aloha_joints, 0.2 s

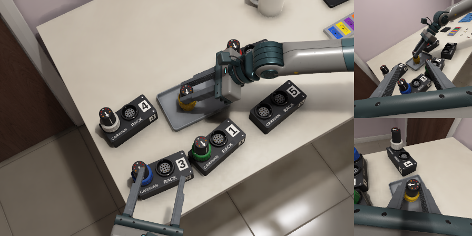R joints -10 68 -5 108 -118 33 2, 588 -504 85, 73 22 -65, 29 -96 0, 35. L joints 33 3 -43 111 52 -64 156, 534 -222 230, 19 -91 -37, -98 -16 -12, 76. Torso joints 725. Camera 361 -11 1095, 20 -37 -91, -93 -36 -6
[0.574, 0.058, -0.751, 1.938, 0.904, -1.116, 2.730, 0.59, -0.176, 1.186, -0.087, 1.878, -2.052, 0.579, 0.038, 0.28, 0.725]

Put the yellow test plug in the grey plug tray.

[0.574, 0.057, -0.752, 1.936, 0.904, -1.116, 2.730, 0.59, -0.174, 1.186, -0.090, 1.873, -2.050, 0.577, 0.033, 0.00, 0.725]
